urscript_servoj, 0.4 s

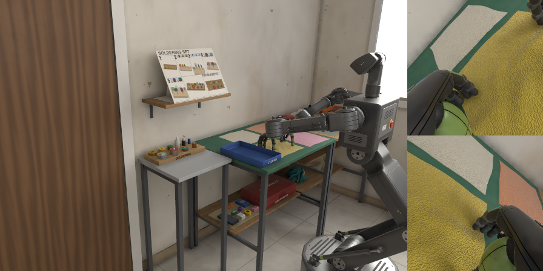R joints 90 29 -111 103 -135 71 -81, 525 -100 15, 1 -1 -100, 99 -17 1, 76, tips 14 0 125, 21 89 126, 4 93 125, -12 92 122, -27 90 109. L joints 77 36 -94 101 44 -60 62, 535 94 14, 2 1 -100, -96 27 -1, 74, tips 15 0 124, 21 -87 125, 4 -91 125, -13 -85 121, -27 -85 110. Torso joints 363. Base. Camera -538 1677 711, 68 -66 -31, -69 -72 0
servoj([1.5731, 0.4988, -1.9421, 1.7919, -2.3516, 1.2358, -1.4150]) # right
rq_move(54) # right
set_thumb([0.014, 0.000, 0.125]) # right
set_index([0.021, 0.089, 0.126]) # right
set_middle([0.004, 0.093, 0.125]) # right
set_ring([-0.012, 0.092, 0.122]) # right
set_little([-0.027, 0.090, 0.109]) # right
servoj([1.3464, 0.6320, -1.6401, 1.7629, 0.7643, -1.0435, 1.0894]) # left
rq_move(58) # left
set_thumb([0.015, 0.000, 0.124]) # left
set_index([0.021, -0.087, 0.125]) # left
set_middle([0.004, -0.091, 0.125]) # left
set_ring([-0.013, -0.085, 0.121]) # left
set_little([-0.027, -0.085, 0.110]) # left
set_torso([0.363])
set_base([0.000, 0.000, 0.0000])

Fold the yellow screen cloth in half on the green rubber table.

servoj([1.5691, 0.4970, -1.9479, 1.7863, -2.3578, 1.2332, -1.4178]) # right
rq_move(248) # right
set_thumb([0.018, 0.051, 0.114]) # right
set_index([0.021, 0.059, 0.121]) # right
set_middle([0.004, 0.067, 0.123]) # right
set_ring([-0.012, 0.074, 0.122]) # right
set_little([-0.028, 0.076, 0.110]) # right
servoj([1.3370, 0.6310, -1.6442, 1.7598, 0.7535, -1.0372, 1.0942]) # left
rq_move(109) # left
set_thumb([0.015, -0.017, 0.124]) # left
set_index([0.021, -0.078, 0.125]) # left
set_middle([0.004, -0.084, 0.125]) # left
set_ring([-0.013, -0.080, 0.121]) # left
set_little([-0.027, -0.084, 0.109]) # left
set_base([0.000, 0.000, -0.0001])
